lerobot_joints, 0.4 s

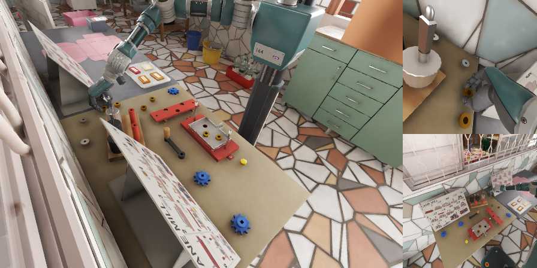R joints 89 56 -120 72 63 -33 59, 644 -422 21, 0 0 -100, 94 -34 0, 19, tips 15 29 124, 23 61 125, 6 64 125, -10 40 60, -21 40 54. Torso joints 710. Base. Camera 905 317 592, -58 -41 -71, -67 74 11
{"j1.pos": 88.6, "j2.pos": 56.4, "j3.pos": -120.1, "j4.pos": 71.7, "j5.pos": 63.4, "j6.pos": -33.5, "j7.pos": 58.8, "grip.pos": 19, "thumb_x.pos": 15.0, "thumb_y.pos": 28.8, "thumb_z.pos": 124.2, "index_x.pos": 23.5, "index_y.pos": 61.3, "index_z.pos": 125.5, "middle_x.pos": 6.2, "middle_y.pos": 63.7, "middle_z.pos": 125.3, "ring_x.pos": -9.5, "ring_y.pos": 40.5, "ring_z.pos": 59.7, "little_x.pos": -21.1, "little_y.pos": 39.7, "little_z.pos": 54.1, "t1.pos": 709.7, "forward.pos": 0.0, "left.pos": 0.0, "turn_left.pos": 0.0}

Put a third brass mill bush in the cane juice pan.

{"j1.pos": 89.5, "j2.pos": 57.0, "j3.pos": -119.9, "j4.pos": 72.7, "j5.pos": 63.4, "j6.pos": -34.4, "j7.pos": 58.5, "grip.pos": 4, "thumb_x.pos": 17.0, "thumb_y.pos": 45.5, "thumb_z.pos": 119.6, "index_x.pos": 21.9, "index_y.pos": 52.4, "index_z.pos": 122.6, "middle_x.pos": 5.4, "middle_y.pos": 56.5, "middle_z.pos": 122.3, "ring_x.pos": -10.5, "ring_y.pos": 42.2, "ring_z.pos": 55.9, "little_x.pos": -21.4, "little_y.pos": 41.5, "little_z.pos": 50.9, "t1.pos": 709.8, "forward.pos": 0.0, "left.pos": -0.2, "turn_left.pos": 0.0}
